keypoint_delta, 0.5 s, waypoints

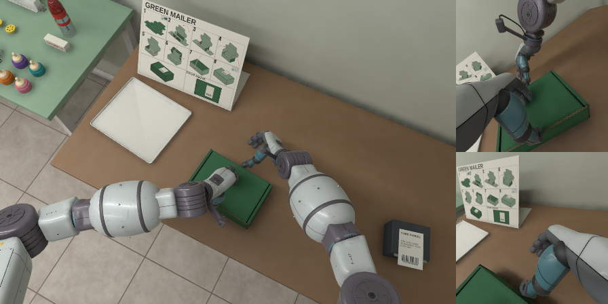R 82 1192 509, -61 79 1, 30 21 93, 74, tips 22 10 153, 30 104 154, 6 105 154. L -10 1157 353, 2 100 0, -54 1 -84, 72, tips 21 -12 153, 30 -106 154, 5 -104 154. Base. Camera 1260, 0 92 40, 100 0 0

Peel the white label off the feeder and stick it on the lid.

R531396458533531561511495493t500520500i500482501m500479500 L494463524510499535490501457t500482500i500521501m500521500 B500500500
